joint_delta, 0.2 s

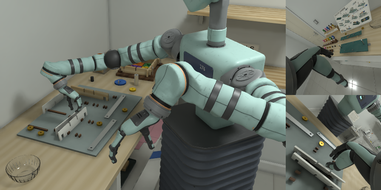R joints 52 49 -30 54 151 -146 -60, 480 -361 104, -1 1 -100, -63 78 1, 19, tips 13 24 105, 18 55 105, 3 55 105. L joints 71 88 -42 113 108 -94 74, 484 315 361, 0 0 -100, -100 0 0, 81, tips 13 10 103, 18 -89 104, 3 -90 105. Torso joints 295. Base. Camera 713 845 828, -38 -79 -48, -91 42 2

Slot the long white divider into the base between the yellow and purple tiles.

R550445470398457489423501t500500500i500500500 L501501500501501500501500 B500500500
